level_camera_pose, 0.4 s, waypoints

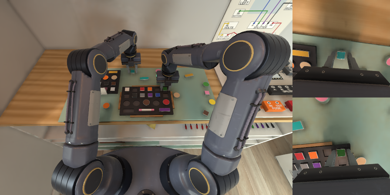R 109 580 446, 0 100 0, 100 0 1, 33. L -88 583 590, 0 100 0, 100 0 6, 38. Base. Head -1 56. Camera 611, 0 83 55, 100 0 0
R527645362500600500600500501033 L478646397500600500600500506038 B500500500 E500500

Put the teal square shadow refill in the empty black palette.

R527645362500600500600500501040 L478646397500600500600500506018
